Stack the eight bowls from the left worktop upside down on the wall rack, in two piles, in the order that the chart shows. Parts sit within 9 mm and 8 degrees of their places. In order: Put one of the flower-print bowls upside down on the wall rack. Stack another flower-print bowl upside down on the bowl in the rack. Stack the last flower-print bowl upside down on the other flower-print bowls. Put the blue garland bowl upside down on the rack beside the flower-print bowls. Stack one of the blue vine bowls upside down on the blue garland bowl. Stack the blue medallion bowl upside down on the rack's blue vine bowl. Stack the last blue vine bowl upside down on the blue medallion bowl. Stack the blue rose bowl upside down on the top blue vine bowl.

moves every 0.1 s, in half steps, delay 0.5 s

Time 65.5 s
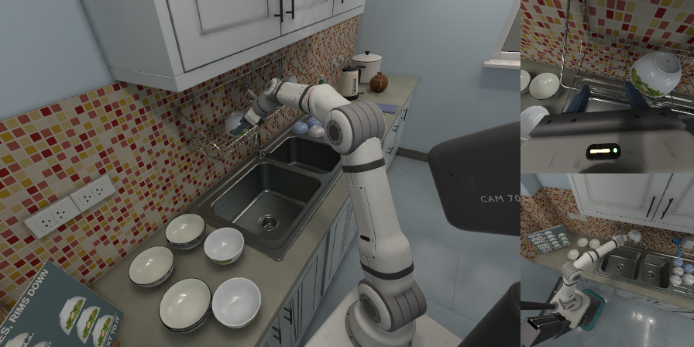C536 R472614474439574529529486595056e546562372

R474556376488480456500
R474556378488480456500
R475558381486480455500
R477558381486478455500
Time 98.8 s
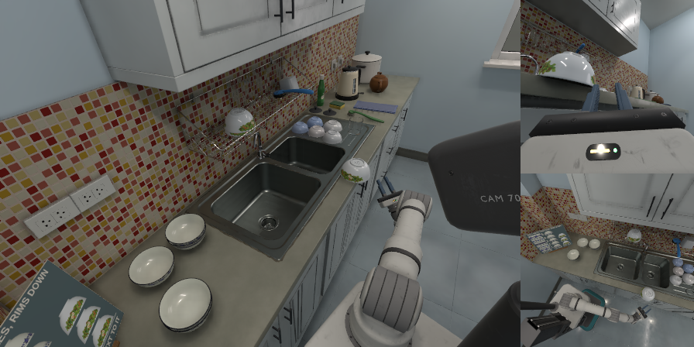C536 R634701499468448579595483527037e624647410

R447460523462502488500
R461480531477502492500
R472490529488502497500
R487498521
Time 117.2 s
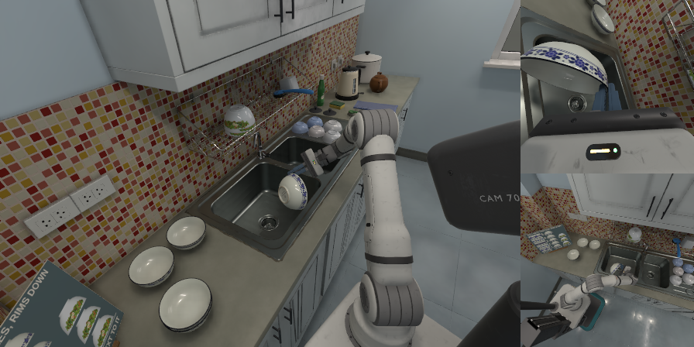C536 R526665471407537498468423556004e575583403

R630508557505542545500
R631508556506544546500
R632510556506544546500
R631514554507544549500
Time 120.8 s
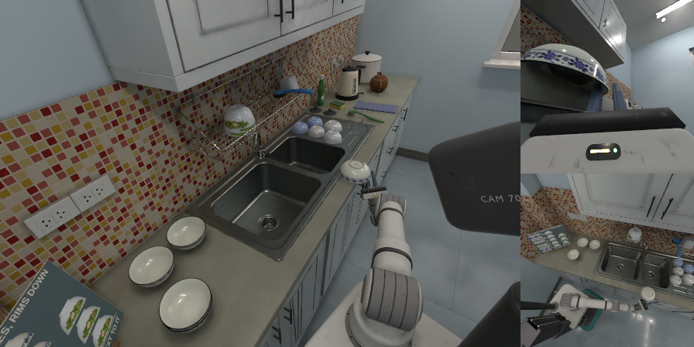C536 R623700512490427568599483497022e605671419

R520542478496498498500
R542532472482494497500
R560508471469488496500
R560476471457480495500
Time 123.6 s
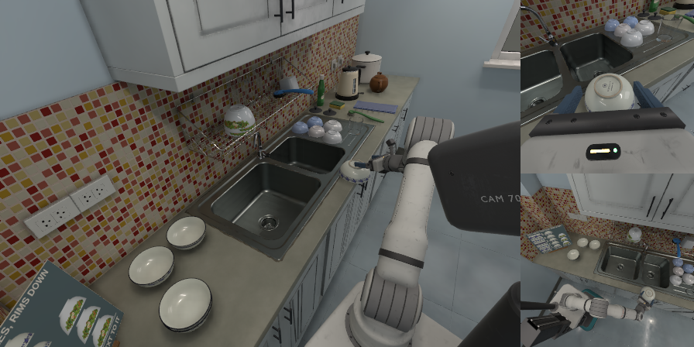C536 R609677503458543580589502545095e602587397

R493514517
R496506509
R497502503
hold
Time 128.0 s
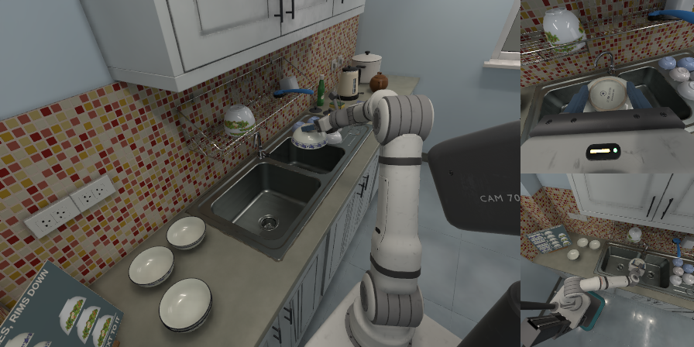C536 R538620496437546563572501570070e568560372

R370458469500482500500
R365466475500482500500
R364472483500484500500
R363482496500484500500
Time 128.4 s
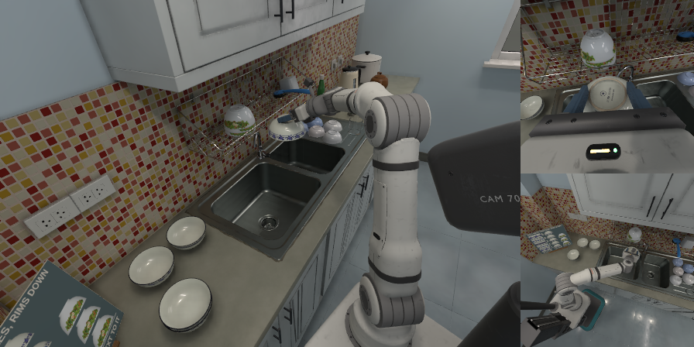C536 R512606489431546556563500578070e561557366

R364490507500486500500
R373504522499490502500
R387516530
R412528532501498503500
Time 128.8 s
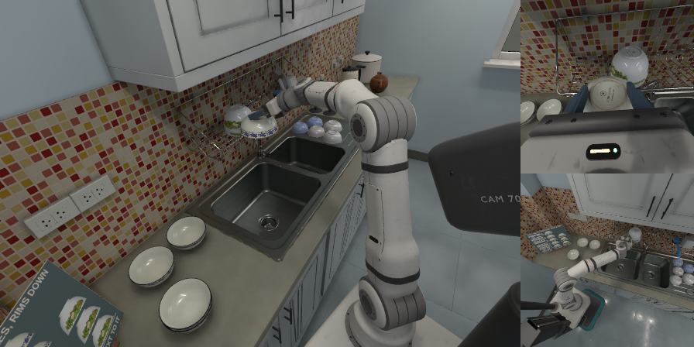C536 R484599484425547547553500585070e554559368

R435536529502498501500
R460538522
R479534513
R493520506
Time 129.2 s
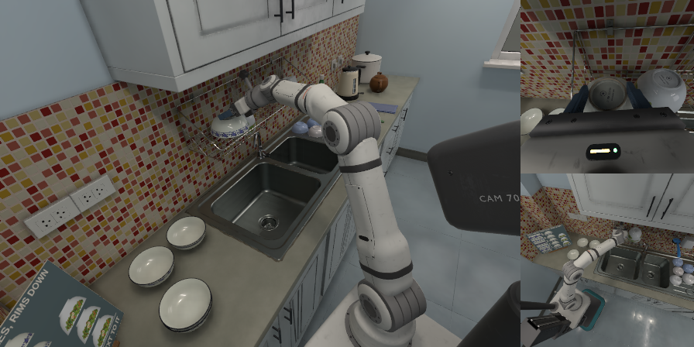C536 R457599488422547541546500589070e542566379

hold
hold
hold
hold
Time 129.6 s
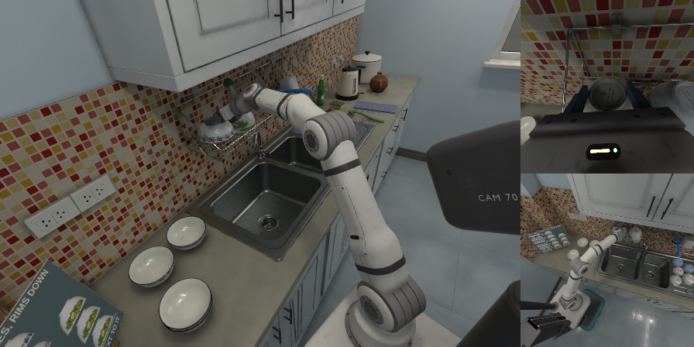C536 R446607492421547540546500589070e535573386

hold
hold
R503496499
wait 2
R501498498
hold
R501502498
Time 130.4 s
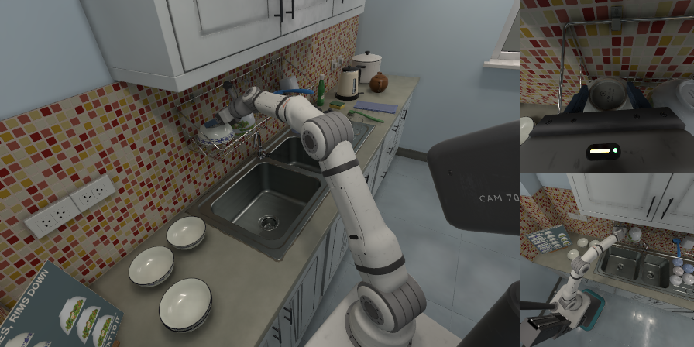C536 R446608493422547540546500589070e535573386

R498512499
R498522499
R500530500
R503532499
R503530499
R501522498
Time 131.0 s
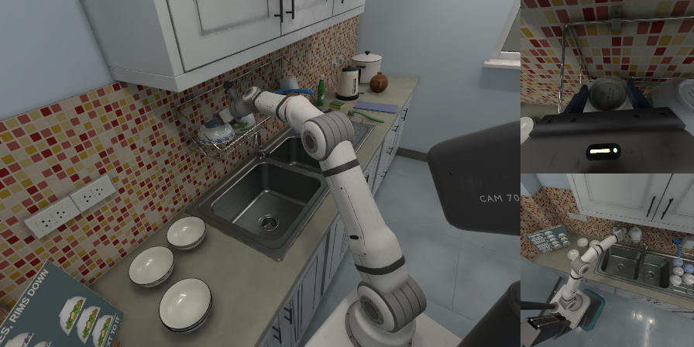C536 R446609492422547540546500589070e535573386

R500514500
R500508500
hold
hold
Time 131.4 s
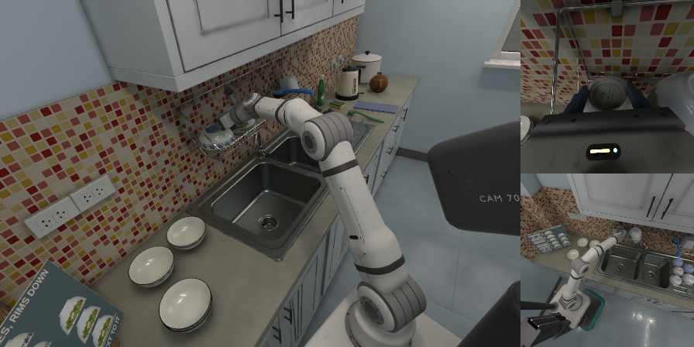C536 R446615492421547540546500589070e535574387

hold
R501498498500500500519
hold
hold
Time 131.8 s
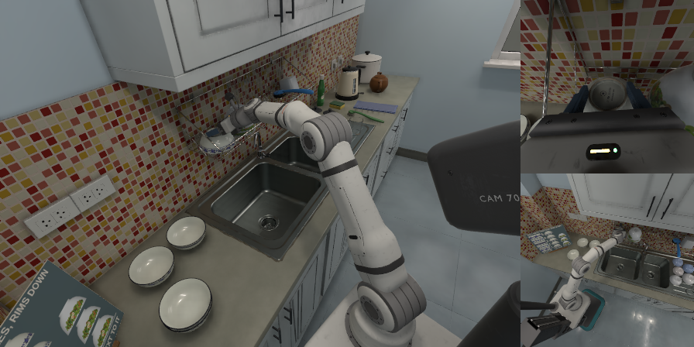C536 R446619492421547540546500589070e535574387

hold
hold
hold
R508494497
R524484490
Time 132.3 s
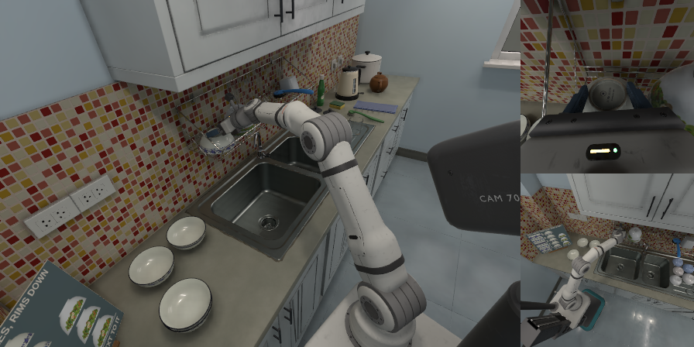C536 R446618492422547540546500589081e535574387

R541468474502496496500
R553452451506492492500
R551450426510482481500
R537460403519470467500
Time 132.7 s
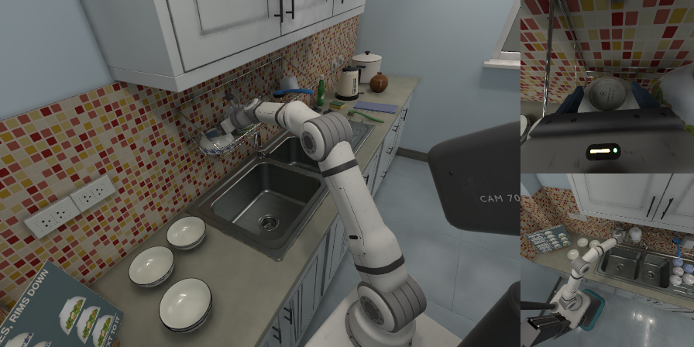C536 R447618492422547540546500589089e535574387

R512482390521460455460
R491502383521456450460
R474522382517454451460
R460536379512454451500
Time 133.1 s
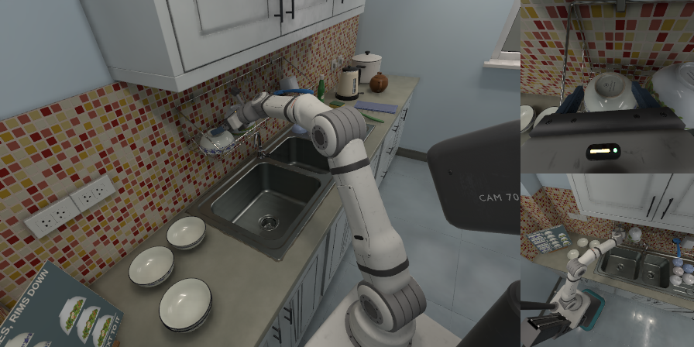C536 R456610483422551537539493592089e542566377

R448544376510454452460
R441548377507458453460
R440550381505462457466
R441552384505464458500
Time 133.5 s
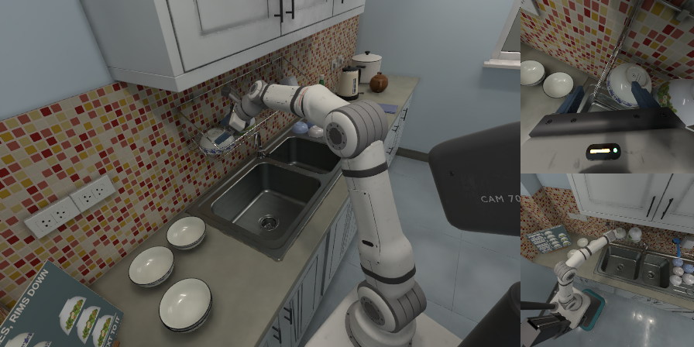C536 R456609459433570524504471596080e543559365

R441552384506464459500
R444550382510464461500
R444550382513466460500
R445546383515466461500
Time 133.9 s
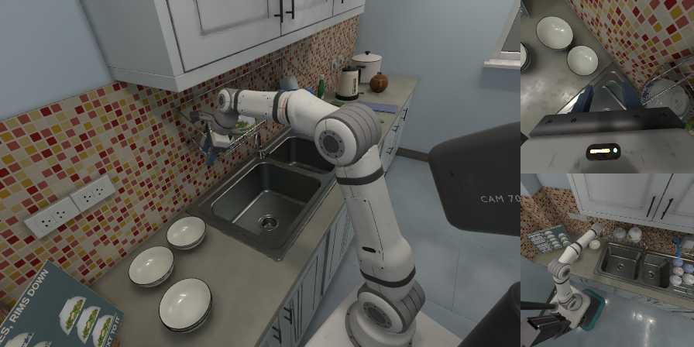C536 R445619433455589512465471589044e536559359

R446548386517464460500
R447548389520464458500
R447546389524462458500
R447546390527460457500
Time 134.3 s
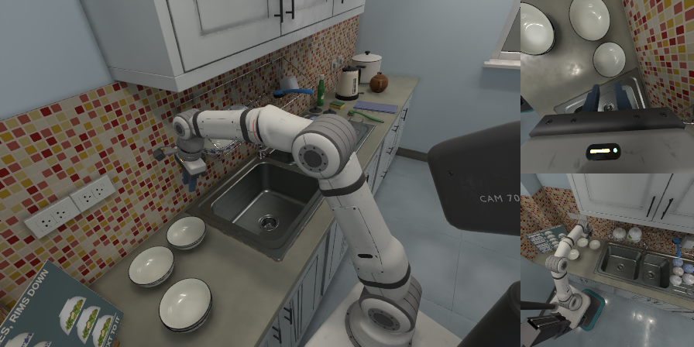C536 R433630408481598510436480574028e523563354

R448546393530460456500
R449550396532462455500
R455556401532464455500
R467564410531468459500
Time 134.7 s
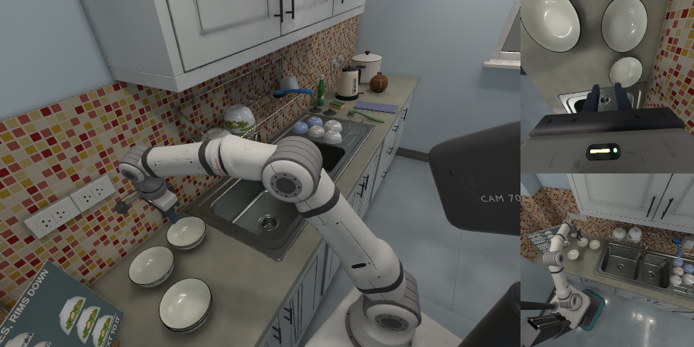C536 R421640384506597524414493551028e507570345

R482568429526474465500
R496570453520482474500
R508562477513490484500
R513550495505496493500
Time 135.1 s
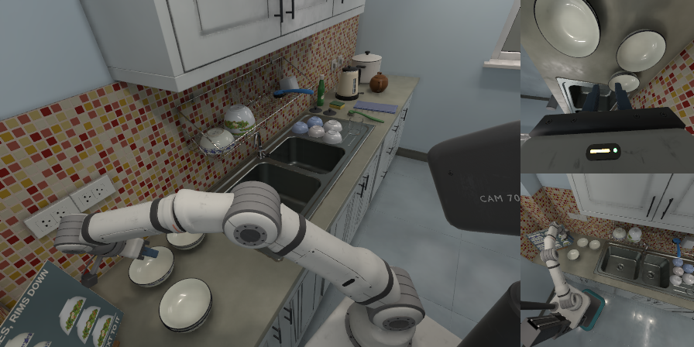C536 R411650362526583549405515526028e487587331

R513532501501498498500
hold
R502502501
hold
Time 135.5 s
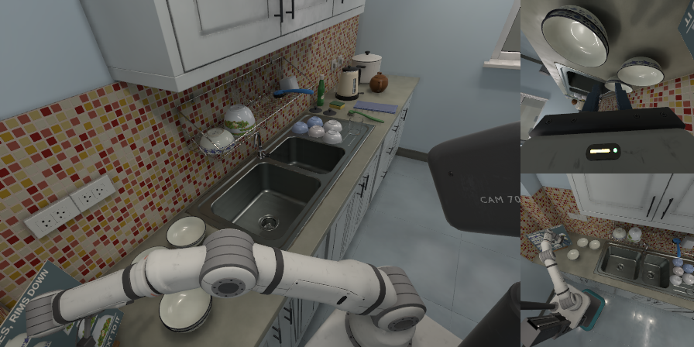C536 R409664351533568566406531516028e479600321

hold
hold
R503520503
R506538507499500497500
